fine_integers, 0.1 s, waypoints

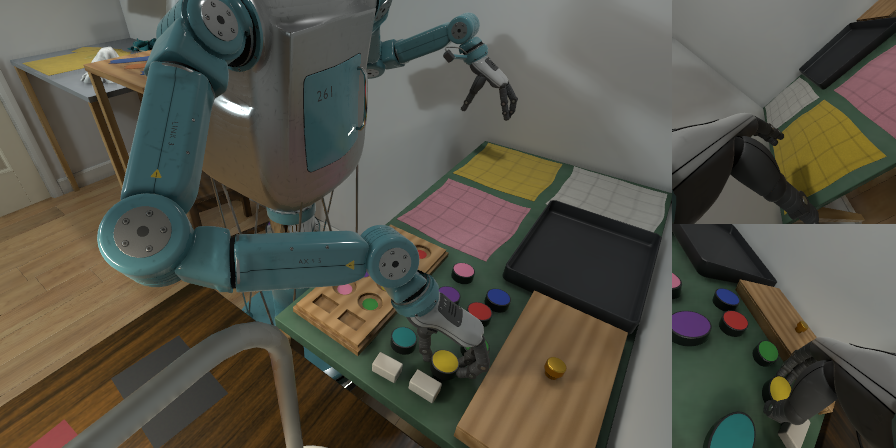R 501 -256 21, 0 0 -100, 98 22 0, 35, tips 15 21 124, 21 70 125, 4 71 125. L 333 460 144, 0 0 -100, -100 0 0, 96, tips 15 12 123, 21 -106 124, 4 -106 125. Base. Camera 554 -647 552, -43 67 -60, 84 54 -1
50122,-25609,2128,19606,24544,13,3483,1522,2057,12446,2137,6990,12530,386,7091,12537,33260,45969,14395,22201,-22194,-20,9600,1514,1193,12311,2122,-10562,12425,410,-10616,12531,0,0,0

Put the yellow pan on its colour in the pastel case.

49883,-25412,5741,19575,24522,25,2056,1610,3169,12240,2098,6280,12362,403,6671,12435,33219,45964,14301,22215,-22215,-1,9600,1511,1191,12312,2123,-10561,12426,410,-10614,12531,4,1,0
